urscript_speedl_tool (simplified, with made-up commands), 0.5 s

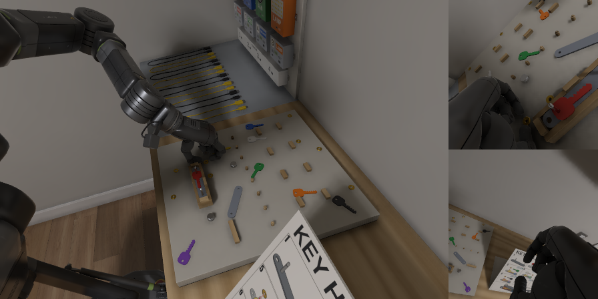R -176 -30 249, 0 100 0, 100 0 1, 11, tips 18 29 106, 17 65 108, 6 44 74, -10 40 66, -21 39 60. L -107 508 474, -1 100 0, -99 -1 -10, 8, tips 17 -31 106, 18 -63 108, 6 -43 74, -10 -41 66, -21 -39 60. Base. Camera 533, -8 70 71, 99 12 0

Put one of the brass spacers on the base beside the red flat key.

right: speedl(in_tool([0.000, 0.000, 0.000, 0.00, 0.00, 0.00]), a=5)
right: rq_move(225)
right: set_thumb([0.000, 0.000, 0.000])
right: set_index([0.000, 0.000, 0.000])
right: set_middle([0.000, 0.000, 0.000])
right: set_ring([0.000, 0.000, 0.000])
right: set_little([0.000, 0.000, 0.000])
left: speedl(in_tool([0.001, 0.001, 0.005, 0.00, 0.00, 0.00]), a=5)
left: rq_move(234)
left: set_thumb([0.000, 0.000, 0.000])
left: set_index([0.000, -0.001, 0.002])
left: set_middle([0.000, 0.000, 0.000])
left: set_ring([0.000, 0.000, 0.000])
left: set_little([0.000, 0.000, 0.000])
set_base([0.000, 0.000, 0.000])
